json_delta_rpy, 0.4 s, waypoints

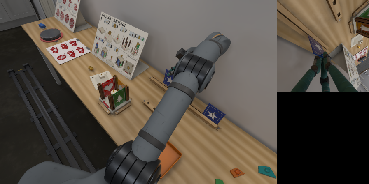R 722 -176 937, 30 44 -85, -82 57 0, 7. Base. Camera 81 -139 1490, 64 14 -76, 24 -97 2

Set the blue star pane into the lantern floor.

{"arm": {"position": {"x": -49.9, "y": 71.3, "z": 128.0}, "rotation": {"roll": 0.1, "pitch": 0.2, "yaw": 0.1}, "grip": 0.00}}
